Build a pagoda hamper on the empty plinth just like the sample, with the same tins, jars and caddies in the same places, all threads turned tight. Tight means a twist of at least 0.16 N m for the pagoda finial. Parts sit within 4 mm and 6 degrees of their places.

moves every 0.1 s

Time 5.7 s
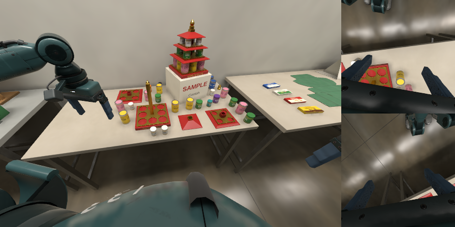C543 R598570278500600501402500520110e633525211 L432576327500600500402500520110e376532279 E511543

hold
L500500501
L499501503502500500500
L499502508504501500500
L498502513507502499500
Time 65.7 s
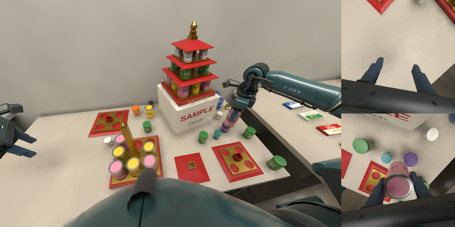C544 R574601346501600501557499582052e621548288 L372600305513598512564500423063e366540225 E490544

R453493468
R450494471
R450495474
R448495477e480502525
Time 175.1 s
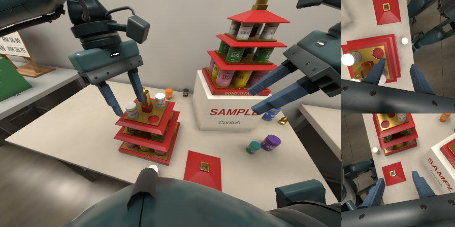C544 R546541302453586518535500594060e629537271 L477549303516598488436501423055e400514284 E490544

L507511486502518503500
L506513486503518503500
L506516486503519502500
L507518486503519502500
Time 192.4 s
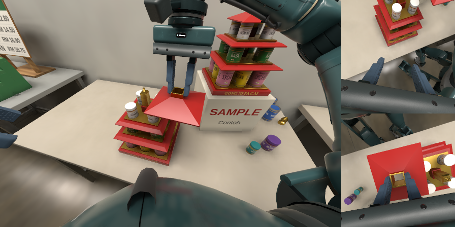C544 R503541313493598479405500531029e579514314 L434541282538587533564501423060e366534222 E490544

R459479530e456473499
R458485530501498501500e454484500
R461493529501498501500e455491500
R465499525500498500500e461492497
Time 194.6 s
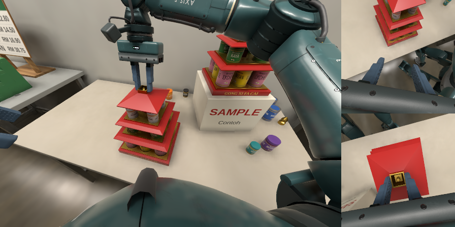C544 R479553330494598480404500527029e553512317 L434541282538587533564501423060e366534222 E490544

R500510500
R500507500
R500504500
hold
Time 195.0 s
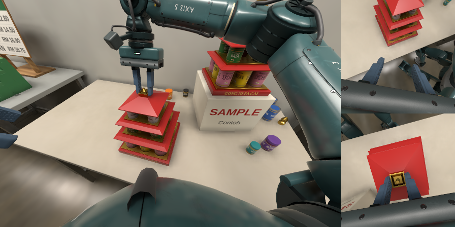C544 R479555330494598480404500527029e553513318 L434541282538587533564501423060e366534222 E490544

hold
R500500499500500500511
hold
R500500500
hold
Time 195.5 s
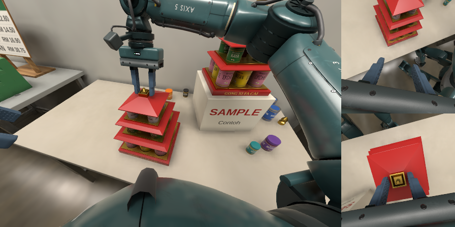C544 R479555330494598480404500527040e553513318 L434541282538587533564501423060e366534222 E490544

R500495501
R500486503
R502480504
R505480504e500489495
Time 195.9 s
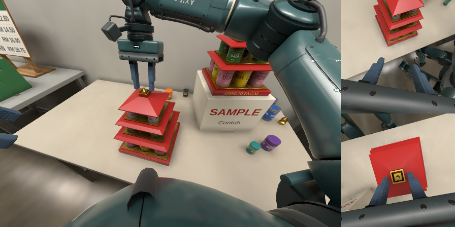C544 R480551331494598480404500527040e553511317 L434541282538587533564501423060e366534222 E490544

R513485502500502500500
R525492499500503500500
R538499496501505500509
R548505494501506500500
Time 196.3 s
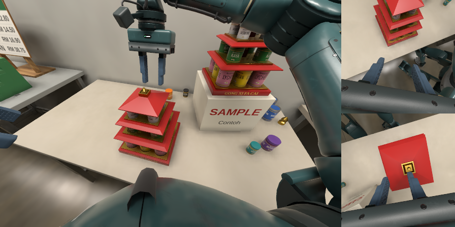C544 R489546330493598481405499531040e562509316 L434541282538587533564501423060e366534222 E490544

R552509493501507500500
R553511493500507500500e553507489
R552513493500507499500e552508485
R553515493500507499500e551511482
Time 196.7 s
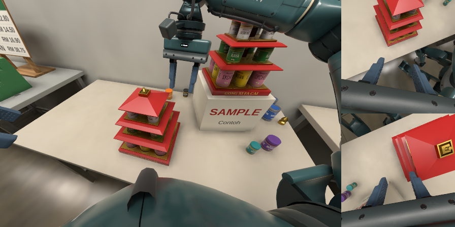C544 R511551327491598483409499540049e585512311 L434541282538587533564501423060e366534222 E490544

R552517493500507499500e549514479
R551518493500507499500
R551517494501507499500
R552518494501507499500
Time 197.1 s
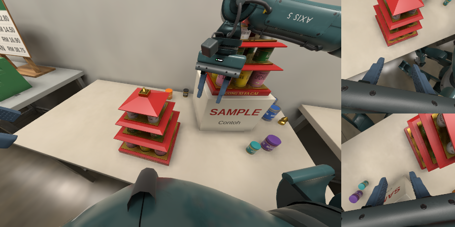C544 R533558325490598485413499550049e605519302 L434541282538587533564501423060e366534222 E490544

R552518493500507499500
R551517493500507499500
R551516494501507499500
R552515494501507499500
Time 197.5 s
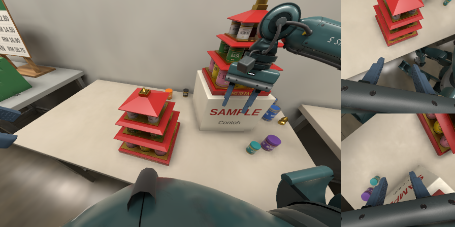C544 R555565322489599487419499559049e621529287 L434541282538587533564501423060e366534222 E490544

R553514495500507499500
R553513496500507499500
R553512498501507499500
R553511500501507499500
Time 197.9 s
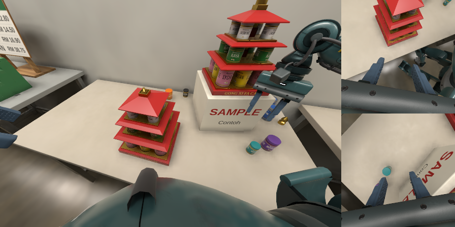C544 R578571320489599489426499567049e630537270 L434541282538587533564501423060e366534222 E490544

R553510503500507500500
R553509507500507500500
R553509511500507499500
R552509514500507499500
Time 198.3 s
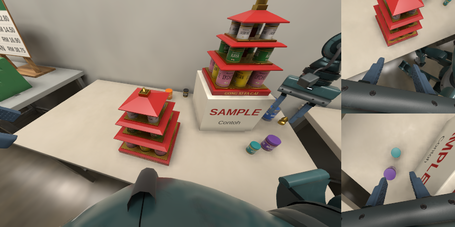C544 R600575322488599490433499574049e632541260 L434541282538587533564501423060e366534222 E490544

R551509517500506500500
R550510521500506500500
R548511525500506499500
R546512528501506499500
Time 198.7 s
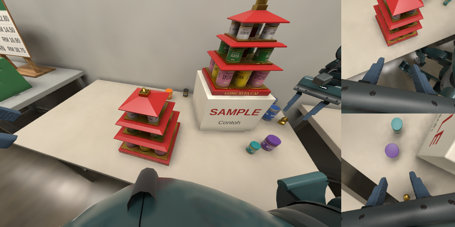C544 R622579330487599490440500580049e632541262 L434541282538587533564501423060e366534222 E490544

R544514531501506499500
R542516533501506498500e490490531 Le501500500
R538518533501506498500
R534518533502505498500
